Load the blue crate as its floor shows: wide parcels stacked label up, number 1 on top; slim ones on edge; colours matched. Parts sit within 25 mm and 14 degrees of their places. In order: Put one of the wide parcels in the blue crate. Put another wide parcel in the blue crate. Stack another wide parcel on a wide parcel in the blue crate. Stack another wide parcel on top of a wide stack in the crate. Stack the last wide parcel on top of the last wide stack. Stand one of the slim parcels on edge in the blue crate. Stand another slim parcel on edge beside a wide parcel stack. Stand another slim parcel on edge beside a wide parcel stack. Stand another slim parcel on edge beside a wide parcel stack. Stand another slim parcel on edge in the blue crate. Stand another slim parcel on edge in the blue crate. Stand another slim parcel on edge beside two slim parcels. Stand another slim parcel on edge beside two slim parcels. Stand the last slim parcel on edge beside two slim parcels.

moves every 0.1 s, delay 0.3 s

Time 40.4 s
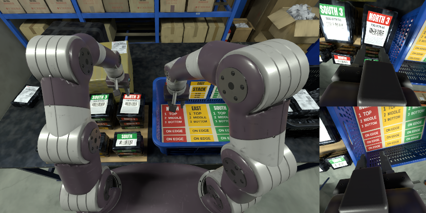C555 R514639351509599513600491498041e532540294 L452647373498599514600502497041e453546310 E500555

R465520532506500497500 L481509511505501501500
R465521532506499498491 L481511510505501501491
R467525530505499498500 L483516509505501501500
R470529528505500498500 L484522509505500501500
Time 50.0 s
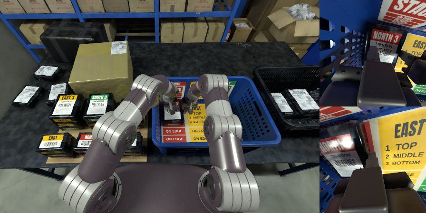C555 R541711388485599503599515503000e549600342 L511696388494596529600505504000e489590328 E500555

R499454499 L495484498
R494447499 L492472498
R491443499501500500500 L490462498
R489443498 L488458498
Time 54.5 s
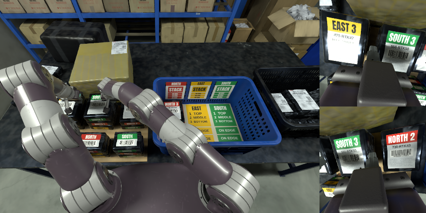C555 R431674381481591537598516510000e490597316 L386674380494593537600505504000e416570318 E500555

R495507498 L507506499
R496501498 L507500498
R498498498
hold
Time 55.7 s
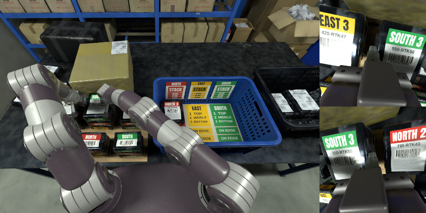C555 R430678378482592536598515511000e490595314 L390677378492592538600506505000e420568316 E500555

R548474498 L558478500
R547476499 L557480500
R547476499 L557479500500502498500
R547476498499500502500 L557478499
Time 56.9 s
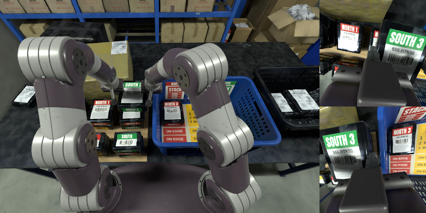C555 R491650376483592536598515509000e525549309 L451650377492592537600507505000e455545307 E500555

R551497499 L561498500
R551499499 L561500500
R551505499e525499506 L560505501e516507502
R549511500500500501500e514500505 L559511502e531515511
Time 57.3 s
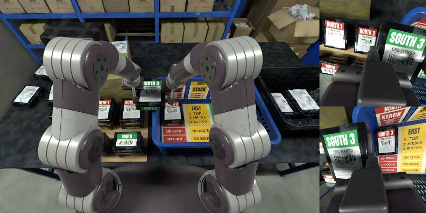C555 R514648377482591537598515509000e537546308 L474648378492593537600507504000e466547307 E500555

R546520500e525510515 L556518504501501498500e519509508
R543526501e525517518 L553526504
R541530501499500501500e526521519 L551530505
R539532501e525523519 L549531504
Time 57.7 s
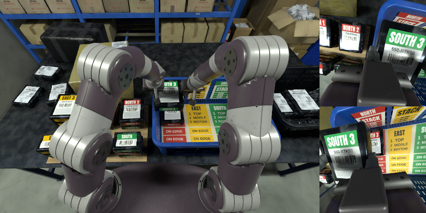C555 R536652377483591537599515508000e548548311 L497653378492593537600507503000e478554311 E500555

R538533500e528525520 L548530504502501497500
R537533500 L548530504
R537533500 L548531504
R537533500500500502500 L548531504
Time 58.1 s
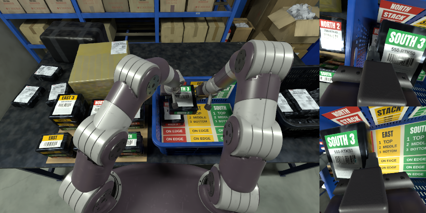C555 R556665379483592536599515508000e559557319 L516666379492593536600508503000e491568316 E500555

R531529500 L543526504501501497500
R523522499 L534519503
R511513498 L523510501
R501505497 L512502500
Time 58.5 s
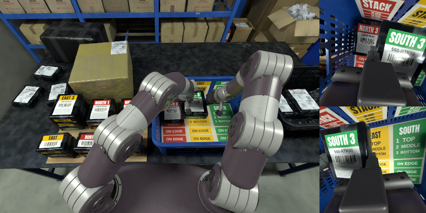C555 R573680380483592537599515507000e571569324 L533681381492593537600508502000e502586319 E500555

hold
R493499496500499501500
hold
hold
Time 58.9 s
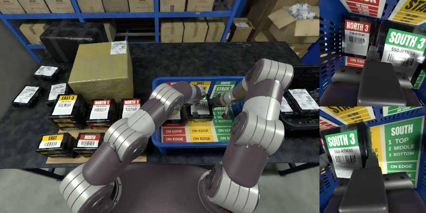C555 R580685381484591537599515507000e574573325 L539686381493593537600507501000e504591319 E500555

R494499498
hold
B500499500
B500497500
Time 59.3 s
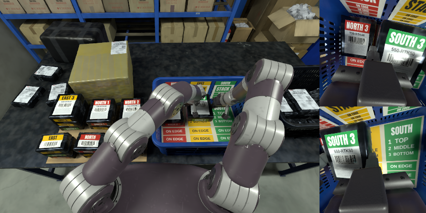C555 R580685380484592537599514507000e574573325 L540686381493593537600507501000e504591319 E500555

B500495501
B500493501
B500492500
B500491500
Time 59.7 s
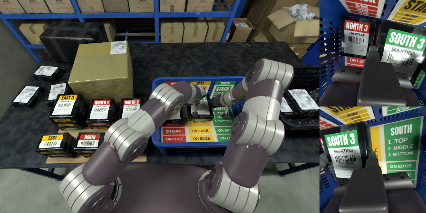C555 R580685380484592537599514507000e575573325 L540686381493593537600507501000e505591319 E500555

B500491501
B500490501
B500490501
B500490501
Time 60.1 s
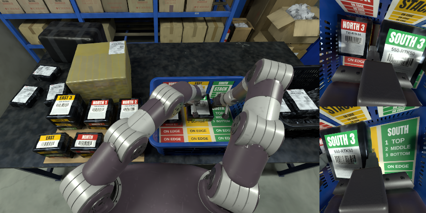C555 R580685380484592537599514507000e574573325 L540686381493593537600507501000e504591319 E500555

B500490501
B500490501
B500491500
B500492500
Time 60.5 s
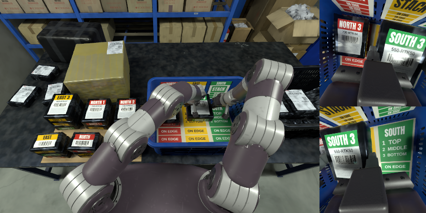C555 R580685380484592537599514507000e574573325 L540686381493593537600507501000e504591319 E500555

B501494500
B501495501
hold
B500498500
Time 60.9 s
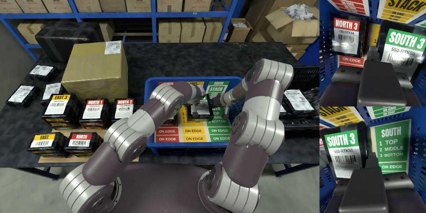C555 R580685381484592537599514507000e574573325 L539686382493593537600507501000e504591319 E500555

hold
B499498500
B499497501
B500495501
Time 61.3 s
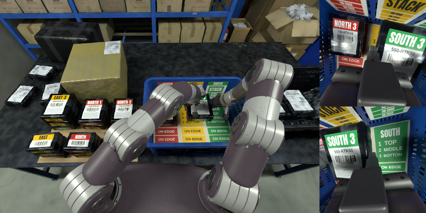C555 R580685380484592537599514507000e574573325 L540686381493593537600507501000e504591319 E500555

B501494500
B500492500
B500491501
B500490501
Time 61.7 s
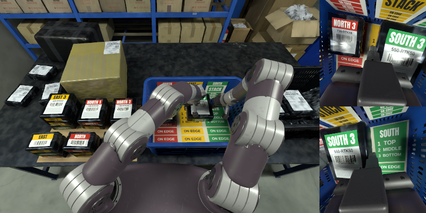C555 R580685381484592537599514507000e574573325 L540686382493593537600507501000e504591319 E500555

B500490501
B500490501
B500490501
B500490500
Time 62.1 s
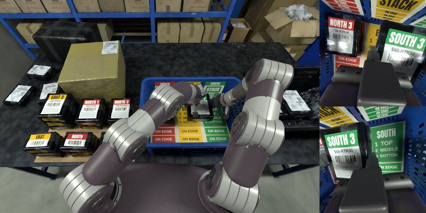C555 R580685380484592537599514507000e574573325 L540686381493593537600507501000e504591319 E500555

B500490500
B500491501
B500492501
B500494501
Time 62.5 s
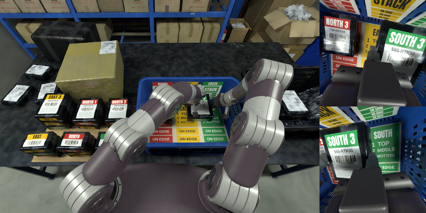C555 R580685380484592537599514507000e574573325 L540686381493593537600507501000e504591319 E500555

B500495500
B500497500
hold
B500499500
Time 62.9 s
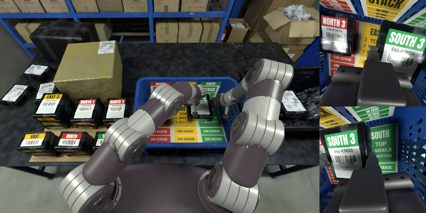C555 R580685380484592537599514507000e574573325 L539686381493593537600507501000e504591319 E500555

B500497500
B500494501
L506496500 B500492501
B500491501
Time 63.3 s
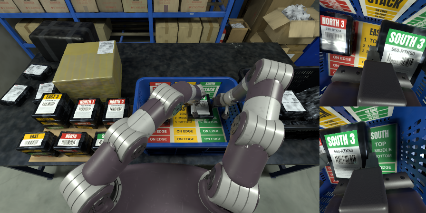C555 R580685380484592537599514507000e575573325 L540686381493593537600507501000e505591319 E500555

B501491500
B501492500
B500493501
hold
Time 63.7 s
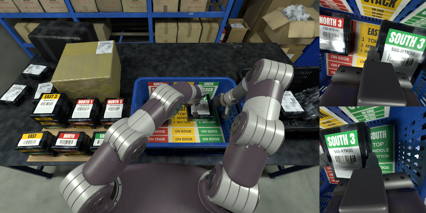C555 R580685381484592537599514507000e574573325 L540686381493593537600507501000e504591319 E500555

hold
hold
hold
hold
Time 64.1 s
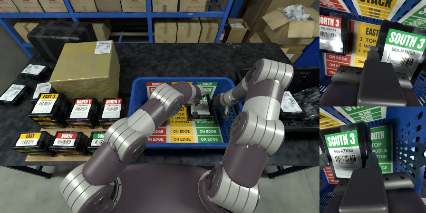C555 R579685380484592537599514507000e574573325 L539686381493593537600507501000e503591319 E500555

hold
hold
hold
hold
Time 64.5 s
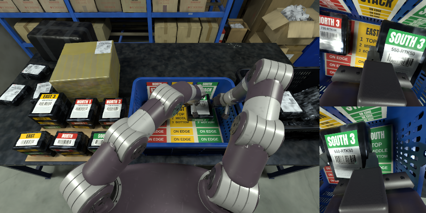C555 R580685380484592537599514507000e574573325 L540686381493593537600507501000e504591319 E500555

R496513500 L508510502
R500528503500498502500 L511525505501499498500
R502540506 L514537507
R503544507500497502500 L515540509501498498500
R499537506 L512534509
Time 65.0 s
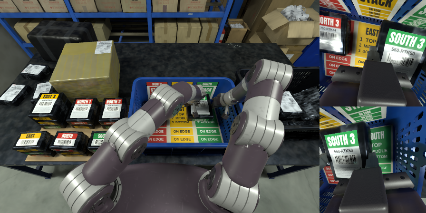C555 R581689382484592537599514507000e576578328 L541690382493593537600507501000e506598320 E500555

R495526505 L508523509
R493517503 L506514507
R493513501 L504509504
R496508499 L502503502
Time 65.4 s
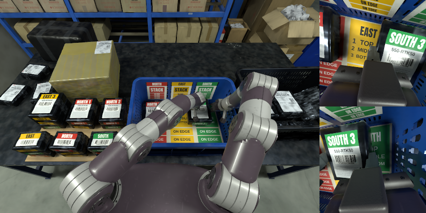C555 R583705385483591537599515509000e578593331 L543706385491593536600508504000e505620320 E500555

R498502498 L500498501
R499497497 L499498500502501497500
R499492498 L497498499502502495500
R499485498 L496498498501503492500
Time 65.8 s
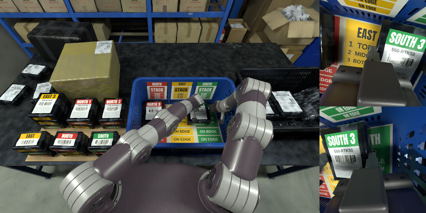C555 R584710387483591537598515509000e579598332 L543711387492593537600507503000e505627320 E500555

R499479499 L497499497501504490500
R499480499 L501498497500504490500
R498485498 L506498497500504491500
R499490499 L513498499500503492500
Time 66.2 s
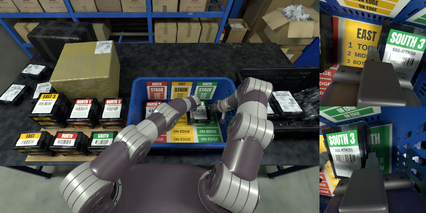C555 R584706387482591537598516510000e579594331 L542711387501592538600499500000e503616322 E500555

R499492499 L517499499500503493500
R499493499 L519499499500503493500
R499492499 L518499498500503493500
R499492499 L518498499500503493500
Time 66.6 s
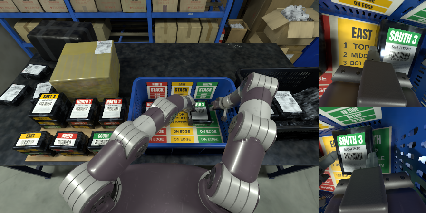C555 R584701387481591536598516510000e579590331 L547711387515591538599486495000e503615323 E500555

R499492498 L517498499500503493500
R499493498 L517498499501503493500
R499494499 L514499499501502494500
L508498499500501496500
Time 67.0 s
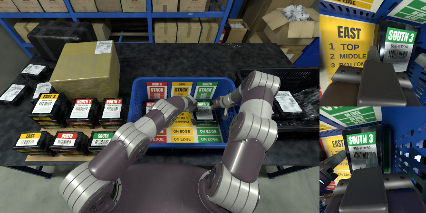C555 R584698387481591537598516510000e579587330 L555711387525590537597477491000e503618323 E500555

R499497499
hold
L499499499
hold
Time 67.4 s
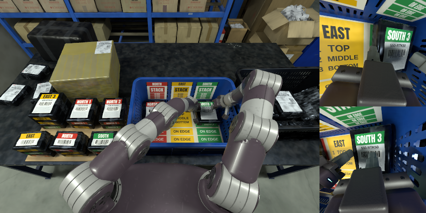C555 R584696387481591536598516510000e578586330 L560711387532588536595470488000e503620323 E500555

hold
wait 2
R498499499 L498499498
hold
R498499498
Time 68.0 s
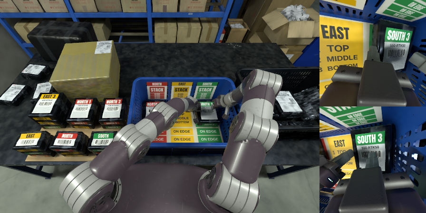C555 R584696387481591536598516510000e578586330 L560711387532587536595470488000e503620323 E500555

hold
hold
hold
R498498499499500500500 L495484498499500500500
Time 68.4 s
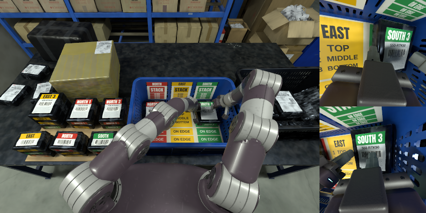C555 R584696386481591536598516510000e578586330 L559711387532587536595470488000e503620323 E500555

R495497499498500500500 L490469498498500500500
R484491497496500500500 L479461497494500500500
R472485496493500499500 L466462495491500500500
R461480496492500499500 L455466494490500501500
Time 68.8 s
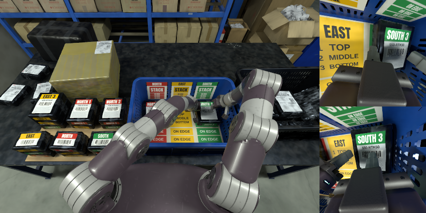C555 R583696387481592535598516510000e577586330 L558705386532588535595470489000e502612323 E500555

R455478496493500500500 L449472494491500501500
R454476497495500500500 L447474495494499502500
R455475498497500500500 L447475496
R455476497 L447475496
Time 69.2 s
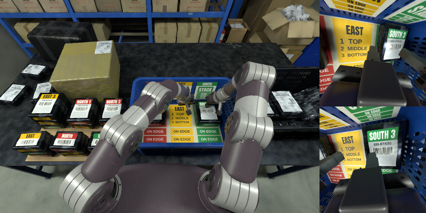C555 R568689385482595526598517508000e567577331 L541691385532592524595469493000e493592327 E500555

R455476497 L447475495498500502500
R454476498 L446475495497500502500
R454476499 L446475496496500502500
R455477498 L447475496495499502500
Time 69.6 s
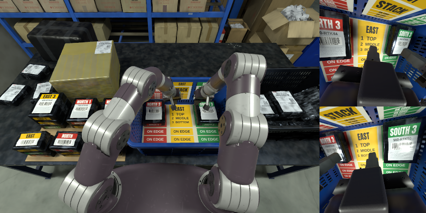C555 R550679384482596523598517507000e555568329 L519681384530593522596471494000e481577326 E500555

R455476498 L447475495494499502500
R454476498501500500500 L447475495495500502500
R455476499 L447475495496500502500
R454477499502500500500 L447476495496500502500
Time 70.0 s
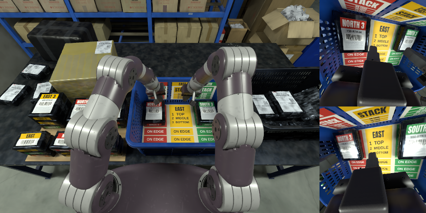C555 R530669384482596523598517507000e543561325 L498671383528595516596472497000e468567324 E500555

R454478499503500501500 L446478496497500502500
R454482500505500501500 L446481497498500502500
R453486500505500501500 L445485496499500503500
R451491499505500500500 L443490496
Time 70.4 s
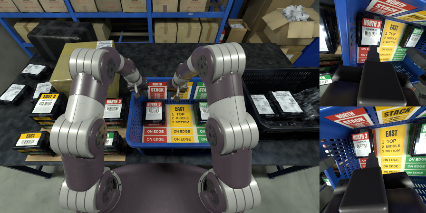C555 R511659384482595526598516508000e533557320 L475661382526596512597474498000e456560321 E500555

R451495499505500500500 L442495497499499502500
R451497499505500501500 L442498497500499502500
R451498499 L443499497500500503500
R451499498502500500500 L443499496500500503500
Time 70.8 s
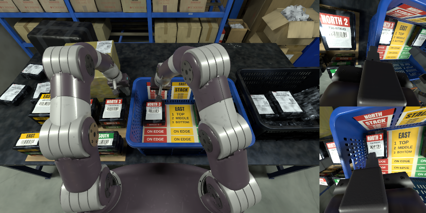C555 R490655384483593533598515509000e522557317 L452656381524597511597476499000e445558319 E500555

R451500498 L443500497501499502500
R452503498 L443503497503499502500
R452507498 L444507498505500503500
R454514498 L446513499509500503500
